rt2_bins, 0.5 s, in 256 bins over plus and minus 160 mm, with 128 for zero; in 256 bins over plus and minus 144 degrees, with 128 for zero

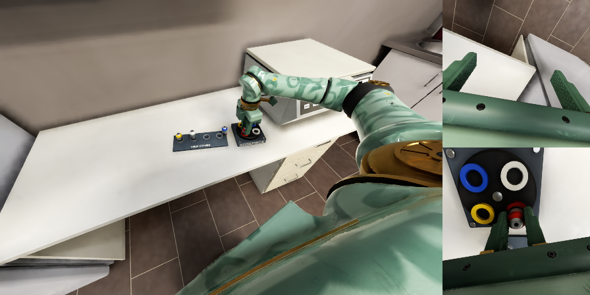R 486 -377 814, 0 -1 -100, -98 22 0, 23. L 402 404 1004, 0 0 -100, 0 100 0, 110. Base. Head -34 52. Camera 174 -42 1261, 51 -34 -79, -56 -83 0

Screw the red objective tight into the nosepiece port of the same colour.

0 128 128 128 128 127 85 208 128 128 128 128 128 128 0 128 128 128 128 128
